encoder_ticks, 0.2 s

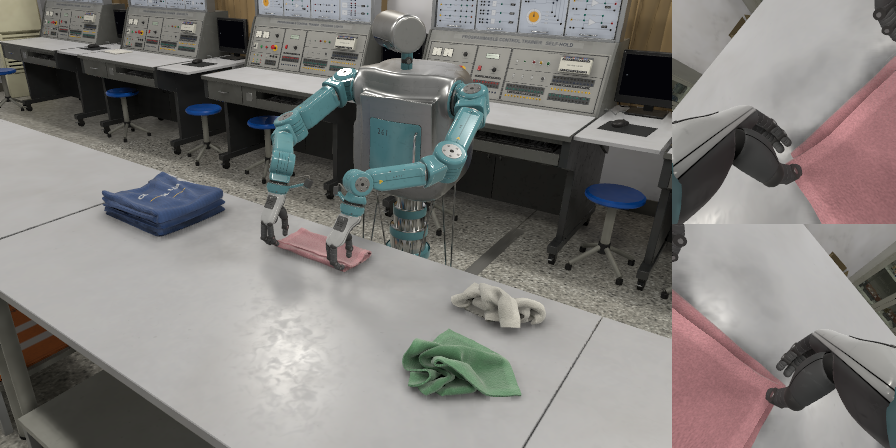R joints 78 11 -74 53 54 -71 43, 629 -99 841, -29 0 -96, 96 -1 -29, 30, tips 15 24 124, 21 70 126, 4 69 125. L joints 74 15 -67 55 51 -72 34, 632 136 840, -29 2 -96, -95 6 29, 31, tips 15 -24 124, 21 -70 125, 4 -69 125. Torso joints 286. Base. Camera 1773 937 1598, -73 -53 -42, -58 81 0
2931,2173,1200,2650,2657,1235,2539,30,15,24,124,21,70,126,4,69,125,2894,2220,1284,2675,2629,1223,2433,31,15,-24,124,21,-70,125,4,-69,125,286,0,0,2048

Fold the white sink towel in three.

2933,2164,1199,2633,2643,1252,2538,30,15,23,124,21,70,126,4,69,125,2896,2214,1285,2657,2619,1244,2427,31,15,-23,124,21,-70,125,4,-69,125,286,0,0,2048
